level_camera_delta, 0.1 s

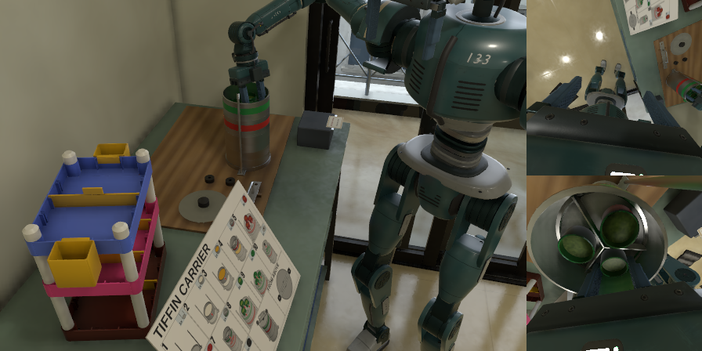R -30 698 1292, 16 97 -20, 79 0 62, 45. L 235 329 835, 0 100 0, -66 0 75, 110. Base. Camera 916, 0 60 80, 100 1 0

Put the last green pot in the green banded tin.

R500500500500500500494 L500500500 B500500500
